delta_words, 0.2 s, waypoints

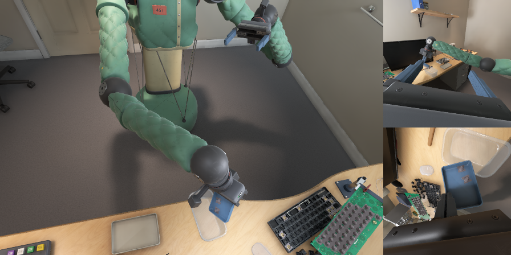R 175 649 220, 47 88 -9, -64 41 65, 2. L 214 453 703, -54 7 -84, -81 23 54, 110. Camera 822, 6 81 59, 100 -8 0

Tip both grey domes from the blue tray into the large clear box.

R left 15 up 5 near 7 tipaway 4 cw 4 tipright 8 close 2 L right 0 tipaway 0
